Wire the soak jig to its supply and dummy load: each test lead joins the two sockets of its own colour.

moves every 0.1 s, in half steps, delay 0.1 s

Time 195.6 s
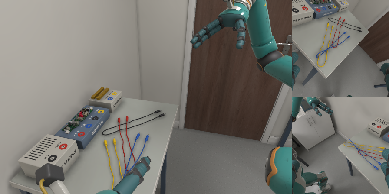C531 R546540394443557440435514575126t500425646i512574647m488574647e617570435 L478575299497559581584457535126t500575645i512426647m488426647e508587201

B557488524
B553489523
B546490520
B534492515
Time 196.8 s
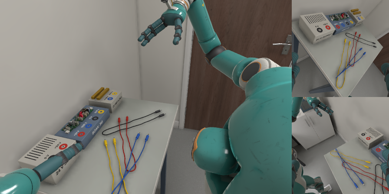C531 R506540407450557435428514568126t500425646i512574647m488574647e573570454 L448575305489559580580457543126t500575645i512426647m488426647e488587211

R502500499 L502500499 E500501
E508514
E522540
E537567
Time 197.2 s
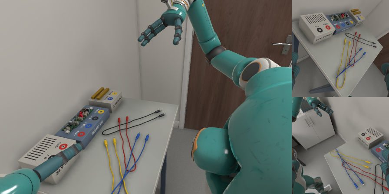C531 R506540406450557435428514568126t500425646i512574647m488574647e573570454 L449575305489559580580457543126t500575645i512426647m488426647e488587211

E544581
E539572
E525546
hold
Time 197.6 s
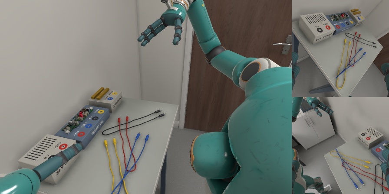C531 R506540406450557435428514568126t500425646i512574647m488574647e573570454 L449575305489559580580457543126t500575645i512426647m488426647e488587211

hold
hold
hold
hold
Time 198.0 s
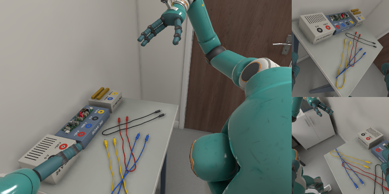C531 R506540406450557435428514568126t500425646i512574647m488574647e573570454 L449575305489559580580457543126t500575645i512426647m488426647e488587211

hold
E495500
E475500
E446500
E419500
E409500
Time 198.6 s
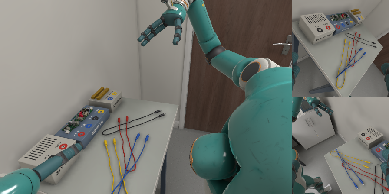C531 R506540406450557435428514568126t500425646i512574647m488574647e573570454 L449575305489559580580457543126t500575645i512426647m488426647e488587211

E423500
E452500
hold
hold
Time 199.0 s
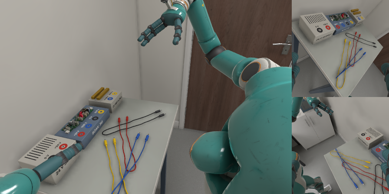C531 R506540406450557435428514568126t500425646i512574647m488574647e573570454 L449575305489559580580457543126t500575645i512426647m488426647e488587211

hold
hold
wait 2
R489514491484502488500t500506500i500494500m500494500
R476528482466506474500t500512500i500488500m500488500
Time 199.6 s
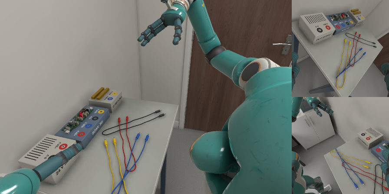C531 R506540406450557435428514568126t500425646i512574647m488574647e573570454 L449575305489559580580457543126t500575645i512426647m488426647e488587211

R466542477451512463500t500511500i500489500m500489500
R462546475442516456500t500510499i500490499m500490499
R460552479436518450500t500507500i500489500m500489500
R460550485436520450500t500506500i500489500m500489500
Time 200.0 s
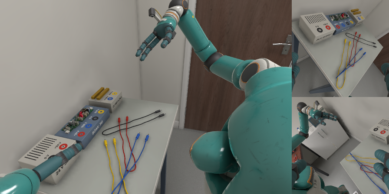C531 R501547402456547423439547564108t500436646i512562647m488562647e572579453 L448575305489559580580457543126t500575645i512426647m488426647e488587211

R458550489438522451500t500505500i500488500m500488500
R456550493438524451500t500506500i500489498m500489498
R458552498438526451500t500507499i500489493m500489493
R459552502438526451500t500508500i500488488m500488488
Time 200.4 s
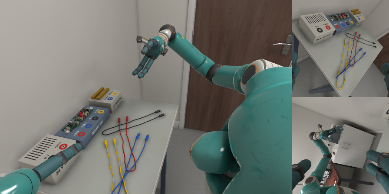C531 R490559398455520413479592532084t500445646i512547646m488547646e575593449 L449575305489559580580457543126t500575645i512426647m488426647e488587211

R459550505440528451500t500509498i500488486m500488486
R457550506440528451500t500509495i500489490m500489490
R459550508440530454500t500509492i500489495m500489495
R458552510440532454500t500510488i500490498m500490498
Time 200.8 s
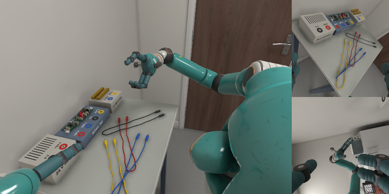C531 R481569399441499419517598487058t500455644i512531632m488531632e582603445 L449575305489559580580457543126t500575645i512426647m488426647e488587211

R461552511442532456500t500512488i500494499m500494499
R463552512442532456500t500510492i500495500m500495500
R463552509442532456500t500507496i500496500m500496500
R463552506442534456500t500506499
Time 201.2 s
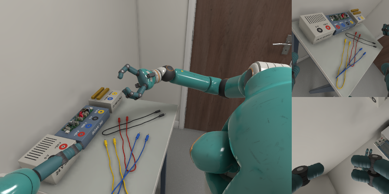C531 R472581402422490438538571441036t500469630i512522630m488522630e589606442 L449575305489559580580457543126t500575645i512426647m488426647e488587211

R466554504444534456500t500505500
R469552501447534456500i500500499m500500499
R470554500447534453500t500506498i500497498m500497498e451386541
R473558500450536451500t500503500i500499500m500499500e439410525
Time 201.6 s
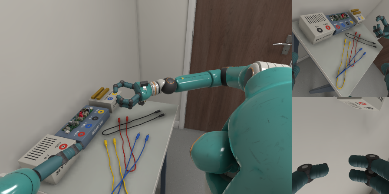C531 R464592402407498462536525410026t500475629i512519630m488519630e588590450 L449575305489559580580457543126t500575645i512426647m488426647e488587211

R476564497455536449500t500504499i500497500m500497500e431436513
R478566493458534447500t500509497i500493498m500493498e429456505
R481564490462532446500t500502500i500499500m500499500
R481560488465532446500t500499501i500503501m500503501
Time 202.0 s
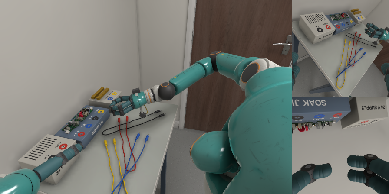C531 R459604402404520482516486402020t500480628i512517630m488517630e574576454 L448576305489559580580457543126t500575645i512426647m488426647e488588211

R479562492469532444500
R478558493472532445500
R478552496473534443500t500499501
R480546499476536443500
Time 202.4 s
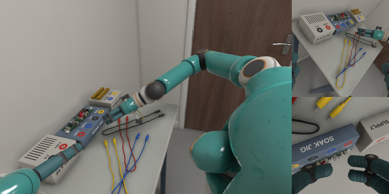C531 R454619400418558496477461411021t500480629i512518630m488518630e557573451 L449575305489559580580457543126t500575645i512426647m488426647e489587211

R480536499479536446500
R482530498479536446500
R486520496482538447500
R489510494483540448500
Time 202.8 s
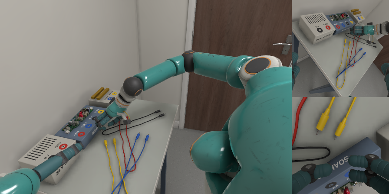C531 R450628400444583502443464426022t500480630i512519630m488519630e540572443 L449575305489559580580457543126t500575645i512426647m488426647e489587211

R494500487485542447500
R498490483487540450500
R501484483491532460500
R503486489493522471500
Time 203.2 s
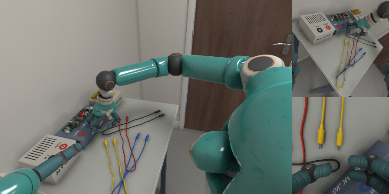C531 R449630398486599502412489454022t500480630i512519630m488519630e524571431 L448575305489559580580457543126t500575645i512426647m488426647e489587211

R503492495498510486500
hold
hold
R500500500500500500500
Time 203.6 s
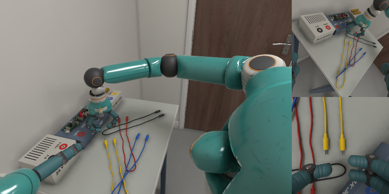C531 R450628396500600500407500464022t500480630i512519630m488519630e519569426 L449575305489559580580457543126t500575645i512426647m488426647e489587211

R499502499
R501512489502500496500
R501526477505500490500
R500536473507500483500
R497540476508500479500
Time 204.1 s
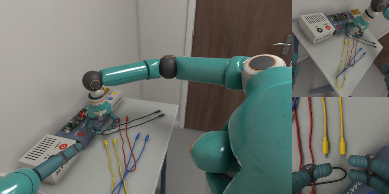C531 R450631394503600501407504464022t500480630i512519630m488519630e517571423 L449575305489559580580457543126t500575645i512426647m488426647e489587211

R498544480507500483500
R502546487503500489500e482514468
R504538496
R503526500
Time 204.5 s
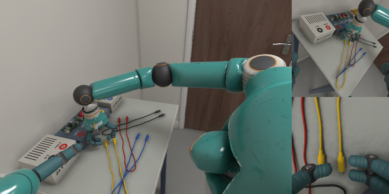C531 R451640390516599506408517464022t500480630i512519630m488519630e511574413 L448575305489559580580457543126t500575645i512426647m488426647e489587211

R501516501
R501512501
hold
R500502500
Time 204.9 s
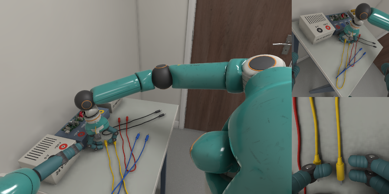C531 R451644390516599506408517464022t500480630i512519630m488519630e511576413 L449575305489559580580457543126t500575645i512426647m488426647e488587211

R500500500
hold
Rt500505500i500496500m500496500
Rt500506500i500495500m500495500
hold
Rt500503500i500495500m500495500
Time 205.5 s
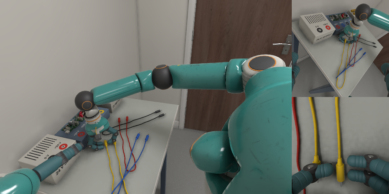C531 R451645390516599506408517464016t500483630i512516630m488516630e511576413 L449575305489559580580457543126t500575645i512426647m488426647e488587211

Rt500503500i500495500m500495500
Rt500503500i500495500m500495500
Rt500503500i500495500m500495500
Rt500499500i500495500m500500501
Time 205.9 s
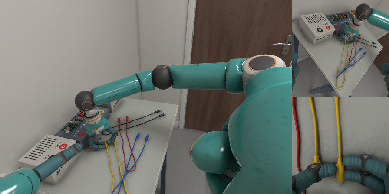C531 R451645390516599506408517464006t500487630i512511630m488511630e511576413 L449575305489559580580457543126t500575645i512426647m488426647e488587211

Ri500495500m500501500
Rt500504497i500497498m500496498
Rt500514491i500492494m500489493
Rt500521484i500486489m500483489
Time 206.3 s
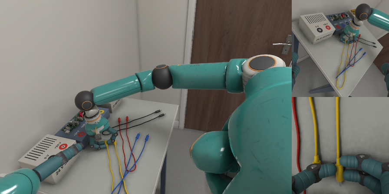C531 R451644390516599506408517464005t500486630i512507631m488511631e511576413 L449575305489559580580457543126t500575645i512426647m488426647e488587211

Rt500523482i500483487m500481487
Rt500523481i500482487m500480487
hold
Rt500523482i500481487
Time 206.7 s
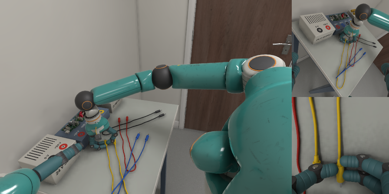C531 R451645390516599506408517464003t500489630i512508630m488510630e511576413 L449575305489559580580457543126t500575645i512426647m488426647e488587211

Rm500479487
hold
hold
hold
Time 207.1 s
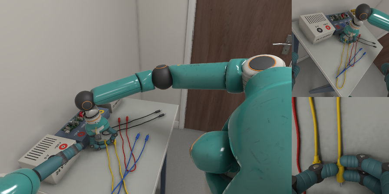C531 R451645390516599506408517464002t500489630i512507631m488510631e511576413 L449575305489559580580457543126t500575645i512426647m488426647e488587211

hold
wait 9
R501472504501504504500
R504444510502510511500
R503438519500524527500
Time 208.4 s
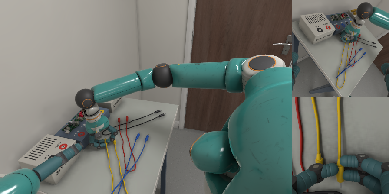C531 R451640390514599506407515466002t500489630i512507631m488510631e512575414 L448575305489559580580457543126t500575645i512426647m488426647e488587211

R504454523498536542500
R504466529493542549500
R501472528489544550500
R500476530485544549500
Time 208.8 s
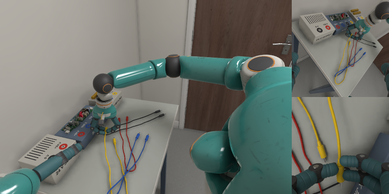C531 R451631396484599503402484493002t500489630i512507631m488510631e523572430 L449575305489559580580457543126t500575645i512426647m488426647e489587211

R497476532480544547500
R497478535476544545500
R495482539473546545500
R492484542471546545500e573518534
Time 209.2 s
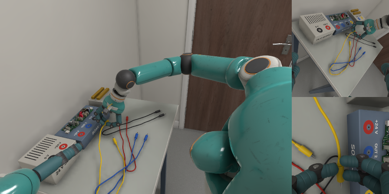C531 R450625403451587500417453529002t500489630i512507631m488510631e539574442 L449575305489559580580457543126t500575645i512426647m488426647e489587211

R491484543469544546500
R490484546466542546500
R489486548462544545500
R486486547461544543500
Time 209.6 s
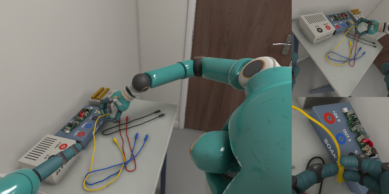C531 R447621413424565502451442565002t500489630i512507631m488510631e555580448 L449575305489559580580457543126t500575645i512426647m488426647e489587211

R485490549461544543500
R483492547462544545500
R485494546461544546500
R486496542463542546500
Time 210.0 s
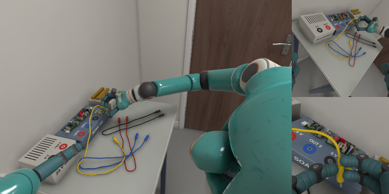C531 R443618424410540514495457590002t500489630i512507631m488510631e564596445 L449575305489559580580457543126t500575645i512426647m488426647e489587211

R487498539465542548500
R484500539466540549500
R482504537470536548500e487602383
R481514533481524536500e481566407
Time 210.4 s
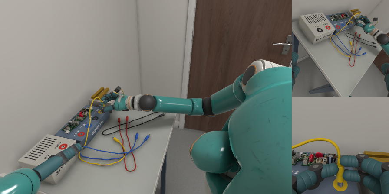C531 R440617433407514534533487594002t500489630i512507631m488510631e567621427 L449575305489559580580457543126t500575645i512426647m488426647e489587211

R480522526490514519500
R486510515497506508500
hold
hold
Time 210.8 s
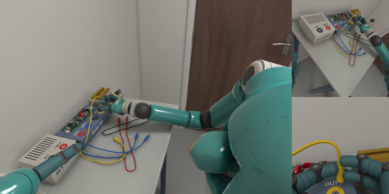C531 R437620438409505542542499591002t500489630i512507631m488510631e563630413 L449575305489559580580457543126t500575645i512426647m488426647e488587211

R499500499
hold
hold
hold
hold
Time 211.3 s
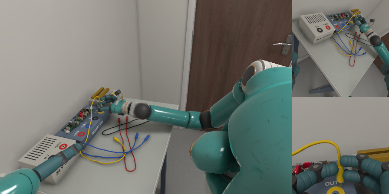C531 R437620438409505542542498591002t500489630i512507631m488510631e563631413 L449575305489559580580457543126t500575645i512426647m488426647e488587211

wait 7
R499500499
R499504496
R498506491
R498508491
R496508493
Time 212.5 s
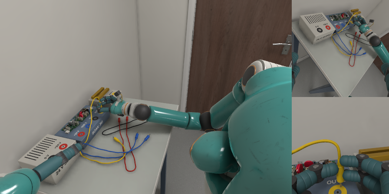C531 R437621437409505542542498591002t500489630i512507631m488510631e563631412 L449575305489559580580457543126t500575645i512426647m488426647e488587211

R497510494
R497510497
R500510500
R500508500
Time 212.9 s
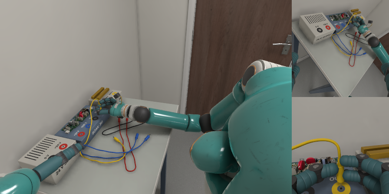C531 R436623436409505542542498591002t500489630i512507631m488510631e562632410 L449575305489559580580457543126t500575645i512426647m488426647e488587211

R500510500
hold
hold
hold
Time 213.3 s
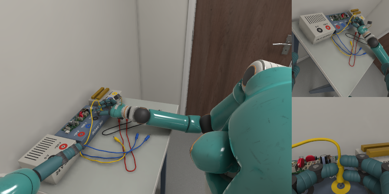C531 R436624436409505542542498591002t500489630i512507631m488510631e563633409 L449575305489559580580457543126t500575645i512426647m488426647e488587211

hold
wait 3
R500510500
R500520500
R503526500
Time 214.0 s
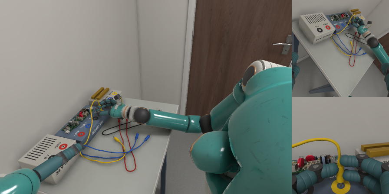C531 R436624436409505542542498591002t500489630i512507631m488510631e563633409 L449575305489559580580457543126t500575645i512426647m488426647e488587211

R503526500
R501530501
R501532501
hold
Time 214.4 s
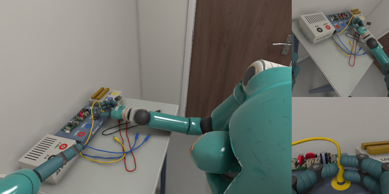C531 R437626435409503542542498591002t500489630i512507631m488510631e563634406 L449575305489559580580457543126t500575645i512426647m488426647e489587211

hold
R500514503e504498510
R499506501e503494516
R499502501e501496510
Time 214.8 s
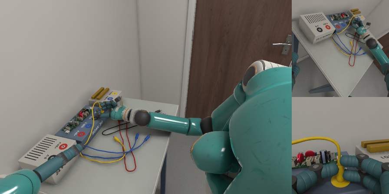C531 R437627435409504542542498591002t500489630i512507631m488510631e563634407 L449575305489559580580457543126t500575645i512426647m488426647e489588211

R499500501e501498504
hold
hold
R499496501
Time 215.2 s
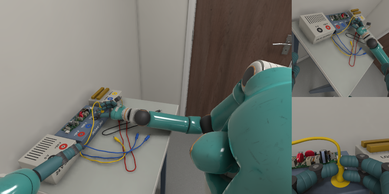C531 R437627435409505542542498591002t500489630i512507631m488510631e563633409 L449575305489559580580457543126t500575645i512426647m488426647e488587211

hold
R499494501
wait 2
R500498500t500521483i500483488m500481488
R500502500t500510491i500494494m500491494
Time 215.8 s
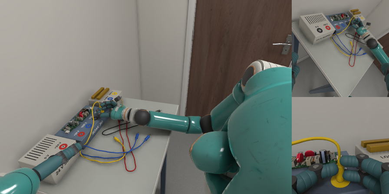C531 R437627436409505542542498591002t500489630i512507631m488510631e563633409 L449575305489559580580457543126t500575645i512426647m488426647e488587211

Rt500497498i500507498m500504498
Rt500491501i500512500m500509500
R501502499t500490501i500513500m500510500
R507500496t500492501i500508501
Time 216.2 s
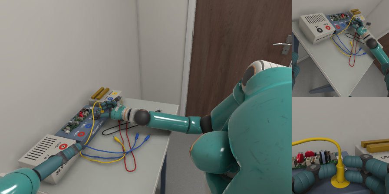C531 R437627436409505542542499591009t500486629i512512629m488513630e563633408 L449575305489559580580457543126t500575645i512426647m488426647e488587211

R527494492502498496500t500497499i500503500m500503500
R546488488505496488500t500500499 L500500500
R543488491516490467500t500501500i500499500m500499500
R530494497529484445500
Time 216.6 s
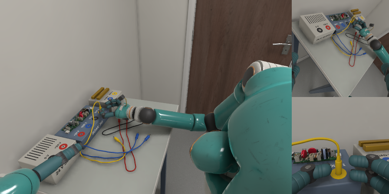C531 R442625434409508541541495591023t500479629i512520630m488520631e568633412 L448575305489559580580457543126t500575645i512426647m488426647e488587211

R521498503535476437500
R520502504533472435500e487374614
R521502505533468435500
R525498507532462437500
